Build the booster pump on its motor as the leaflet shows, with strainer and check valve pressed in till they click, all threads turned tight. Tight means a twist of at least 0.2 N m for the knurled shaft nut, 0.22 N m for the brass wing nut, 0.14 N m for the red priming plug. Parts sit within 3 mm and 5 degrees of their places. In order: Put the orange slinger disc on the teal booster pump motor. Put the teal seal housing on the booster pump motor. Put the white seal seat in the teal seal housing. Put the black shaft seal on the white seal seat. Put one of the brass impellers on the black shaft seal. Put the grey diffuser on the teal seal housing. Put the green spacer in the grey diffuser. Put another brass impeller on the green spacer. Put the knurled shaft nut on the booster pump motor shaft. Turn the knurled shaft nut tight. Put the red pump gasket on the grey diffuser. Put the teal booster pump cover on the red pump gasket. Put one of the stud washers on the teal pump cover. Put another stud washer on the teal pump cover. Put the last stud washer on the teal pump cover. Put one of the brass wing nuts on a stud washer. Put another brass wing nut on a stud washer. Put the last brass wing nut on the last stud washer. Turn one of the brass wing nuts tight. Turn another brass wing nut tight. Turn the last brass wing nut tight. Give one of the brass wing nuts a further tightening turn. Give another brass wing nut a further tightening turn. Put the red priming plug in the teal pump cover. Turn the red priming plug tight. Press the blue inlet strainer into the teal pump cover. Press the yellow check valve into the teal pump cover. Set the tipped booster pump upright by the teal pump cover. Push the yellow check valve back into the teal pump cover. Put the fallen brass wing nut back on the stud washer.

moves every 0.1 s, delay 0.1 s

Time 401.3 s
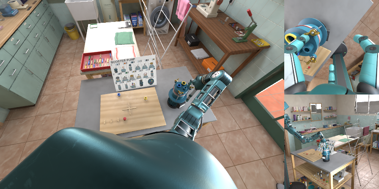C557 R585656349500600500521500402130t500426652i563536652m437537653e548622286 E534557

R512500511
R516500508t500498500
R518501501
R517500494
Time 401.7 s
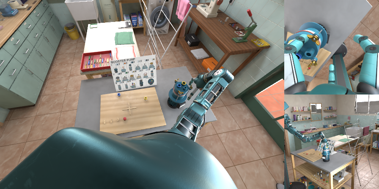C557 R590656352500600500522500402132t500424652i563536652m437537653e551617289 E534557

R513500487t500502500
R508500483t500504501
R500501483t500505501
R494500484t500506501
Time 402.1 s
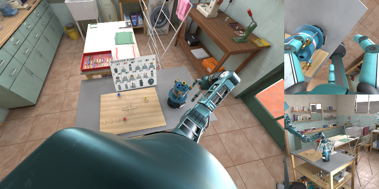C557 R595656348500600500522500402133t500421651i563536652m437537653e553617286 E534557

R488500486t500507501
R484501491t500508501
R482501499t500507501
R482500506t500504501
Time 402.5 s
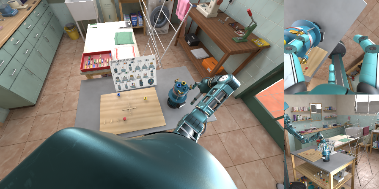C557 R591656342500600500521500402129t500427652i563536652m437537653e550622283 E534557

R486500512t500500501
R492500517
R500500518t500495500
R506500517t500494499
